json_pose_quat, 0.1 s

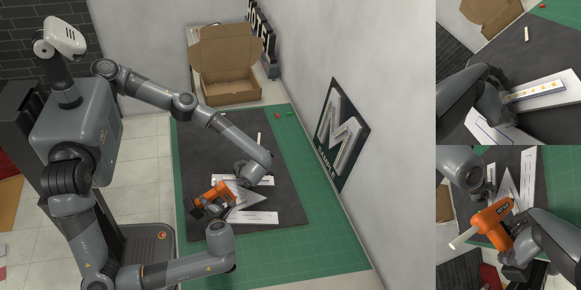R 423 -139 163, -53 83 -16, 53 18 -83, 39, tips 17 19 123, 27 85 125, 6 64 125, -14 67 121. L 578 52 20, 1 7 -100, 24 -97 -6, 16, tips 17 -23 107, 26 -66 109, 6 -44 70, -13 -41 62. Base. Camera 443 -714 1057, 3 68 -73, 100 -5 -1
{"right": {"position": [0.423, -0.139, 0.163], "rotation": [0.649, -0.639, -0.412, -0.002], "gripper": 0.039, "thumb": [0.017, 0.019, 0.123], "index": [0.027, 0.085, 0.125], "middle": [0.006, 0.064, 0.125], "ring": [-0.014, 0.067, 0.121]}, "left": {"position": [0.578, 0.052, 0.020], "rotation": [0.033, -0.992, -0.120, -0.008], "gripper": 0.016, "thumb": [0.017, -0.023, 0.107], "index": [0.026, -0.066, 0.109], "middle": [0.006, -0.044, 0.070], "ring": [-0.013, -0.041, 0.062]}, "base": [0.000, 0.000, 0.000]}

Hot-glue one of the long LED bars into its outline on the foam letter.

{"right": {"rotation": [0.649, -0.639, -0.413, -0.003], "gripper": 0.024, "thumb": [0.017, 0.026, 0.122], "index": [0.027, 0.080, 0.125], "middle": [0.006, 0.058, 0.123], "ring": [-0.015, 0.067, 0.121]}, "left": {"position": [0.579, 0.052, 0.021], "rotation": [0.033, -0.992, -0.120, -0.007], "gripper": 0.019, "thumb": [0.018, -0.021, 0.108], "index": [0.026, -0.067, 0.109], "middle": [0.006, -0.044, 0.074], "ring": [-0.013, -0.041, 0.065]}}
